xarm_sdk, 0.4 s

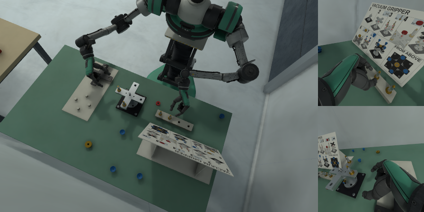R 581 -298 126, -1 77 -64, 100 1 0, 46, tips 15 5 124, 15 89 125, 6 44 74, -10 40 66, -21 39 59. L 569 130 64, 68 -31 -67, -42 -91 0, 16, tips 15 -25 124, 15 -69 126, 7 -43 74, -10 -41 66, -21 -39 60. Base. Camera 951 120 1004, -37 -8 -92, -39 92 8
right.set_servo_cartesian([580.7, -298.0, 126.4, -179.8, -50.2, 90.7])
right.set_gripper_position(409)
right.move_thumb(14.7, 4.8, 124.4)
right.move_index(15.3, 88.6, 125.5)
right.move_middle(5.9, 43.5, 74.0)
right.move_ring(-9.7, 40.3, 66.0)
right.move_little(-21.0, 38.9, 59.5)
left.set_servo_cartesian([569.4, 129.8, 63.9, -180.0, -48.3, -24.6])
left.set_gripper_position(138)
left.move_thumb(14.9, -25.4, 124.2)
left.move_index(15.3, -68.7, 125.6)
left.move_middle(6.5, -43.3, 74.1)
left.move_ring(-9.7, -40.5, 65.9)
left.move_little(-21.4, -39.3, 59.8)
base.move(0.0, 0.0, 0.0)

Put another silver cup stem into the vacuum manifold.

right.set_servo_cartesian([580.4, -298.1, 126.4, -179.8, -50.3, 90.7])
right.move_thumb(15.0, 5.2, 124.3)
right.move_index(14.8, 88.7, 125.4)
right.move_middle(5.7, 43.6, 73.8)
right.move_ring(-9.8, 40.6, 65.6)
right.move_little(-20.9, 39.5, 58.6)
left.set_servo_cartesian([571.7, 128.4, 62.4, -179.9, -48.2, -24.3])
left.set_gripper_position(140)
left.move_thumb(15.0, -25.1, 124.2)
left.move_index(15.3, -68.4, 125.6)
left.move_middle(6.5, -43.0, 73.9)
left.move_ring(-9.7, -40.4, 65.5)
left.move_little(-21.2, -39.2, 59.2)
